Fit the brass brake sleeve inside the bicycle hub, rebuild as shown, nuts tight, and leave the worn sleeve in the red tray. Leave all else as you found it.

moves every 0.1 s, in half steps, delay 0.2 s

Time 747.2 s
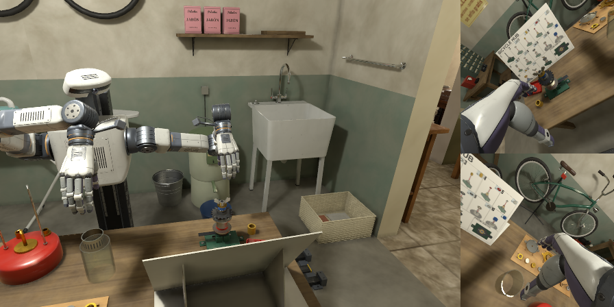C524 R406605408500600500524500403096t515488623i521606624m504606625r487607622l472604602e317569440 L492625490500600500477500597096t515512623i521394624m504394625r487393622l472396602e481632572

hold
R500498500 L500498500
R500490500e500490500 L500490500e500490500
R500478500e500478500 L500478500e500478500
R500468500e500466500 L500468500e498466501
R500460500e500458500 L500460500e500460500
R500450500e501452502 L500450500e502452499
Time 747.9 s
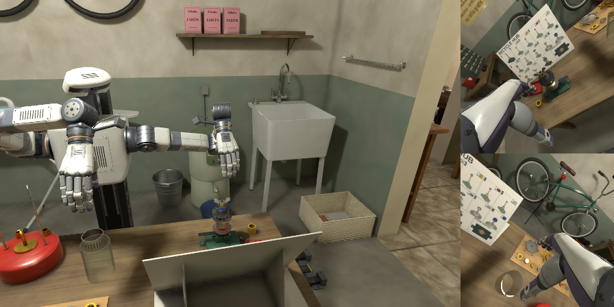C524 R406602408500600500524500403096t515488623i521606624m504606625r487607622l472604602e317565440 L492622489500600500477500597096t515512623i521394624m504394625r487393622l472396602e481629572

R500440500e502450503 L500440500e504448495
R500444500e501452502 L500444500e504450495
R500452500e500454500 L500452500e501454497
R500456500e500454500 L500456500e498454501
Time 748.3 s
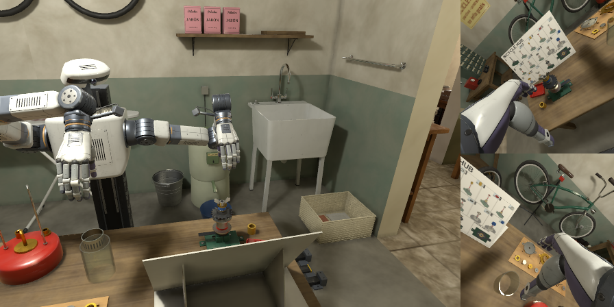C524 R406592408500600500523500403096t515488623i521606624m504606625r487607622l472604602e317556440 L492612490500600500477500597096t515512623i521394624m504394625r487393622l472396602e482619571

R500454500e500454500 L500454500e500454500
R500454500e500454500 L500456500e498454501
R500452500e500452500 L500454500e500454500
R500452500e500452500 L500454500e500452500
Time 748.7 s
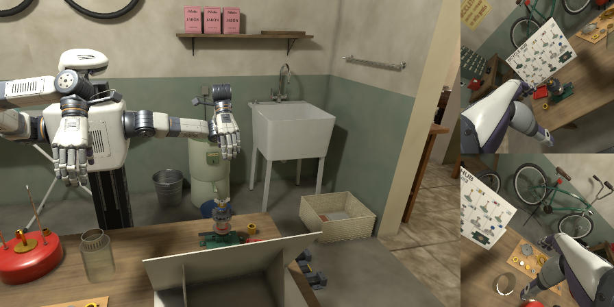C524 R406583408500600500523500403096t515488623i521606624m504606625r487607622l472604602e317547440 L492603490500600500477500597096t515512623i521394624m504394625r487393622l472396602e482610571

R500454500e500454500 L500454500e500454500
R500458500e500456500 L500456500e498454501
R500456500e500456500 L500454500e500454500
R500456500e500456500 L500456500e500456500
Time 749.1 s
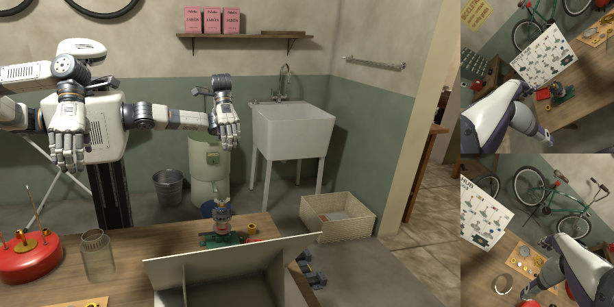C524 R406574408500600500524500403096t515488623i521606624m504606625r487607622l472604602e317538440 L492594490500600500477500597096t515512623i521394624m504394625r487393622l472396602e482601571

R500456500e500456500 L500458500e500458500
R500456500e500456500 L500458500e500458500
R500456500e500456500 L500456500e500456500
R500456500e500456500 L500454500e500454500
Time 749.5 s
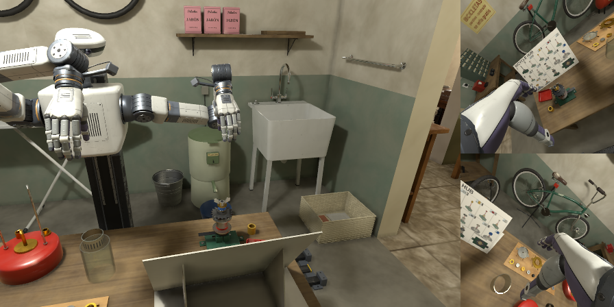C524 R406566408500600500524500403096t515488623i521606624m504606625r487607622l472604602e317530440 L492585490500600500477500597096t515512623i521394624m504394625r487393622l472396602e482593571

R500458500e499456498 L500456500e498456501
R500454500e499454498 L500454500e498454501
R500452500e500452500 L500454500e498452501
R500452500e500452500 L500452500e500452500
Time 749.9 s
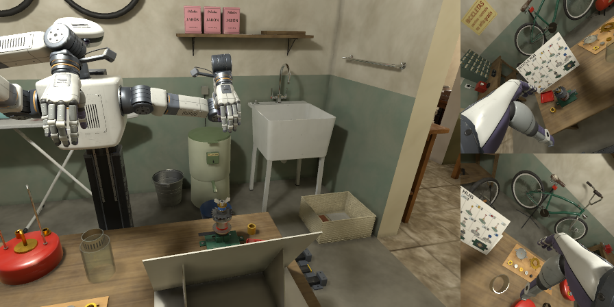C524 R406557408500600500524500403096t515488623i521606624m504606625r487607622l472604602e317521440 L492577490500600500477500597096t515512623i521394624m504394625r487393622l472396602e482584571

R500456500e500454500 L500456500e498454501
R500464500e498456497 L500464500e496458505
R500476500e498468497 L500476500e496470505
Le498484504
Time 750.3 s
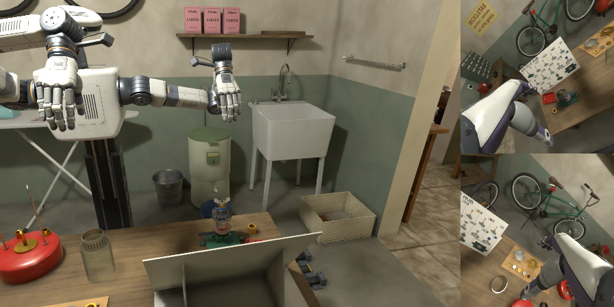C524 R406548408500600500524500403096t515488623i521606624m504606625r487607622l472604602e317512440 L492568490500600500477500597096t515512623i521394624m504394625r487393622l472396602e482575572

L500496500
hold
hold
hold
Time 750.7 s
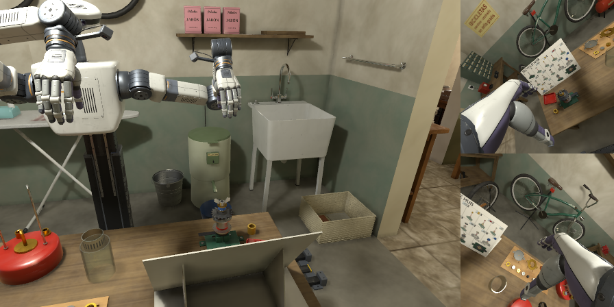C524 R406546408500600500524500403096t515488623i521606624m504606625r487607622l472604602e317510440 L492566490500600500477500597096t515512623i521394624m504394625r487393622l472396602e481573572

hold
B500504502
B500513506
B501524511
B501536517
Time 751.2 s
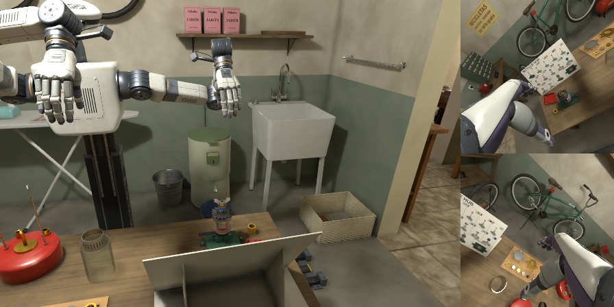C524 R406546409500600500524500403096t515488623i521606624m504606625r487607622l472604602e320510440 L492565490500600500476500597096t515512623i521394624m504394625r487393622l472396602e483573574

B502547522
B503556526
B504563529
B506566531
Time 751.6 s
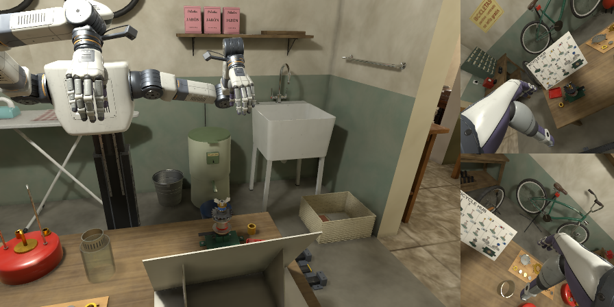C524 R429546415500600500529500404096t515488623i521606624m504606625r487607622l472604602e343510442 L510565501500600500471500596096t515512623i521394624m504394625r487393622l472396602e498573585

B508568532
B509568532
B510566531
B511561529
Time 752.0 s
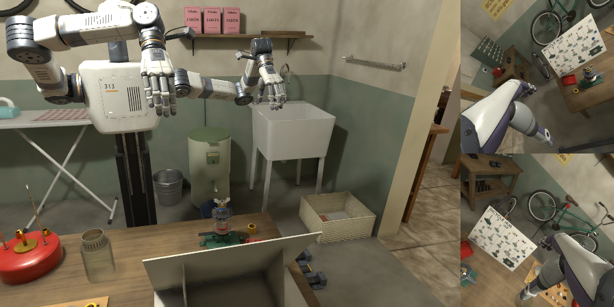C524 R468546428500600500537500407096t515488623i521606624m504606625r487607622l472604602e380510446 L541565520500600500463500593096t515512623i521394624m504394625r487393622l472396602e521573603

B512554526
B511545522
B509536518
B506525513
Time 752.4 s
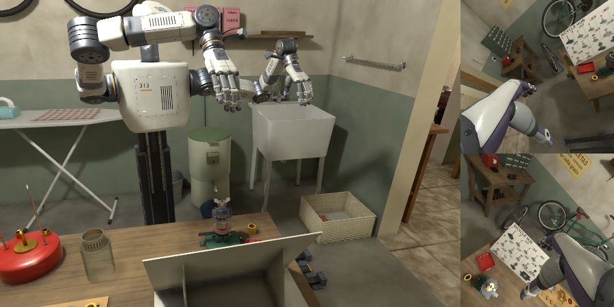C524 R503546440500600500545500411096t515488623i521606624m504606625r487607622l472604602e412510450 L568566538500600500455500589096t515512623i521394624m504394625r487393622l472396602e540573618

B503513507
hold
hold
hold
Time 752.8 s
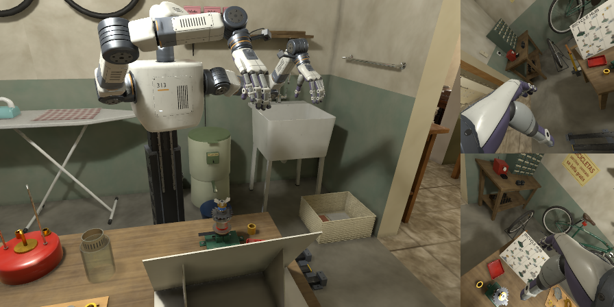C524 R516546445500600500548500412096t515488623i521606624m504606625r487607622l472604602e421510452 L578566545499600500452500588096t515512623i521394624m504394625r487393622l472396602e546573622

hold
hold
hold
hold
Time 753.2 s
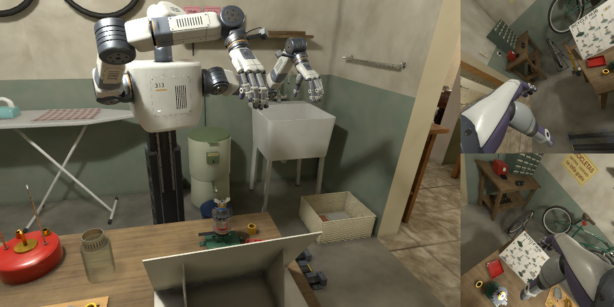C524 R514546444500600500548500412096t515488623i521606624m504606625r487607622l472604602e421510452 L576565544500600500453500588096t515512623i521394624m504394625r487393622l472396602e545573622

hold
hold
hold
hold
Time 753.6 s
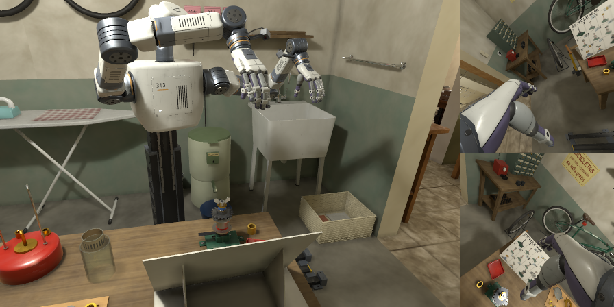C524 R514546444500600500548500412096t515488623i521606624m504606625r487607622l472604602e421510452 L577565545500600500453500588096t515512623i521394624m504394625r487393622l472396602e546573622

E492503
E469511
E435523
E402534
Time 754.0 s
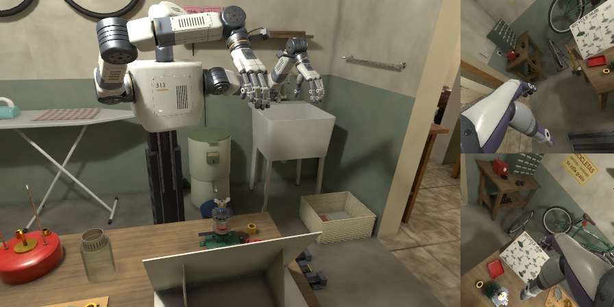C524 R515546444500600500548500412096t515488623i521606624m504606625r487607622l472604602e421510452 L577566545500600500452500588096t515512623i521394624m504394625r487393622l472396602e546573622

E381541
E378542
E393537
E425526
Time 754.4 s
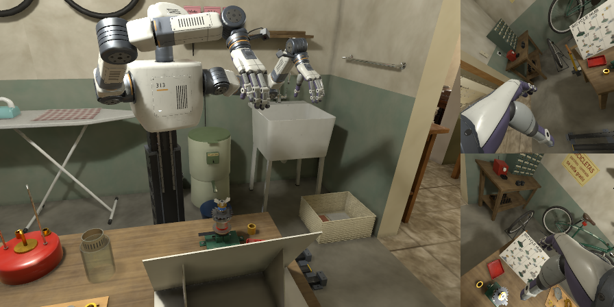C524 R514546444500600500548500412096t515488623i521606624m504606625r487607622l472604602e421510452 L577566545500600500453500588096t515512623i521394624m504394625r487393622l472396602e546573622

hold
hold
hold
hold
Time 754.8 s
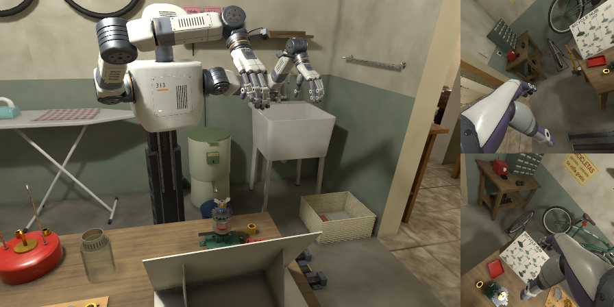C524 R514546444500600500548500412096t515488623i521606624m504606625r487607622l472604602e421510452 L577565545500600500452500588096t515512623i521394624m504394625r487393622l472396602e546573622

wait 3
Lm500502500
Li498500500m500519499r500511501l500502501
Li496500500m500544485r500542494l502524507
Li495500500m502555462r502564467l506554496
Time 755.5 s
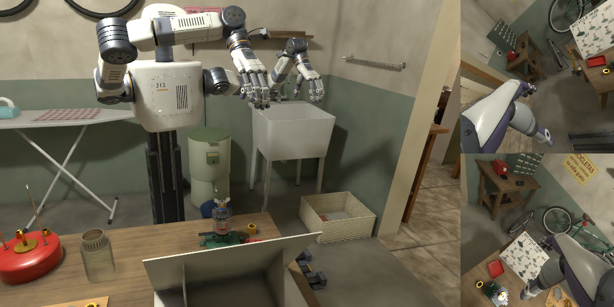C524 R514546444500600500548500412096t515488623i521606624m504606625r487607622l472604602e421510452 L577565545500600500452500588096t515512623i521394624m504395625r487393622l472396602e546573622

Lm502542456r503552448l507561468
Li498500500m502518468r502524456l504538454
Ll502512463
Lm500501494r500500495l500500483
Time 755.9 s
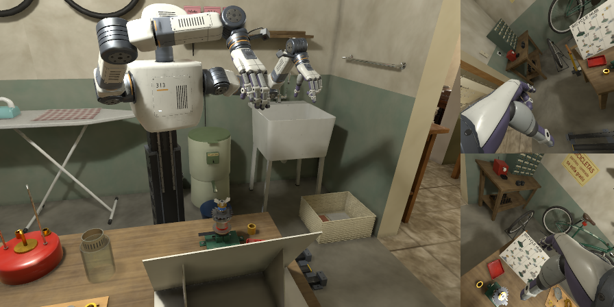C524 R514546444500600500548500412096t515488623i521606624m504606625r487607622l472604602e421510452 L577566545500600500452500588072t515512623i516396624m506455585r490460581l478458587e546573622

Lm500500496r500499495l501500494
Lr500499496
Ri501500500r500489501l500498501
Ri502500500m501500500r500458494l502476507
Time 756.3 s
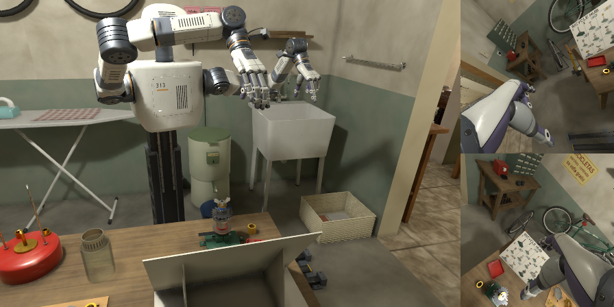C524 R514546444500600500548500412096t515488623i521606624m504606625r487607622l472604602e421510452 L577566545500600500452500588072t515512623i516395624m506456575r490460568l479461560e546573622

Rm502500500r502436467l506446496
Ri502500500m502500500r503449447l507439468
Rr502476456l504462454
Rl502488463
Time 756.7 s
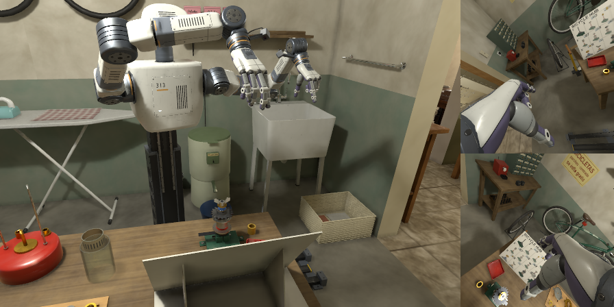C524 R514546444500600500548500412096t515488623i523605624m505606625r488551603l476564606e421510452 L577566545500600500452500588072t515512623i516394624m506456575r490460567l479461559e546573622

Rl500500483
Rt500501500i500499500m500499500r500501495l501500494
R487510494502500497500t500504501i500497501m500498500
R464526485502502492500t500502501i500499501r500500498
